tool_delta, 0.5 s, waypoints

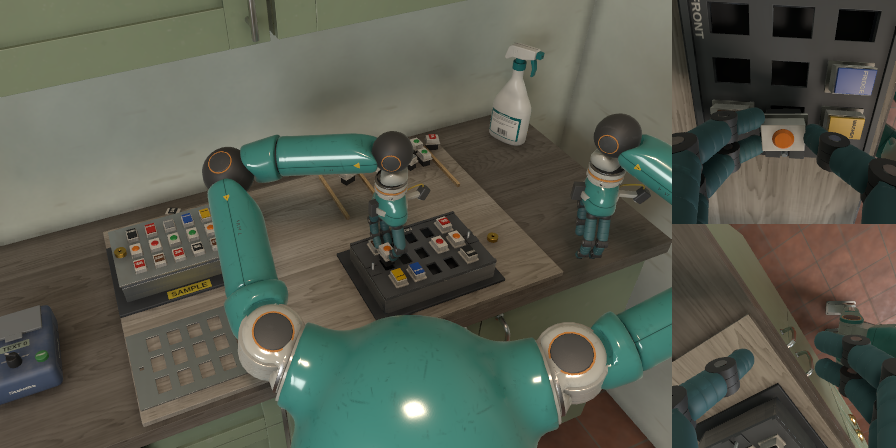R 442 819 865, 0 100 0, -10 0 -99, 45, tips 0 -31 145, 12 30 146, -12 31 147. L 77 863 902, -1 100 2, 39 2 -92, 27, tips 0 22 145, 12 -22 147, -12 -22 147. Base. Camera 1880, -2 66 75, 100 3 0

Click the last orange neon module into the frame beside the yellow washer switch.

R500500500500500500501t500500500i500500500m500500500 L500503500499500506485t500491497i500507498m500508498 B500500500
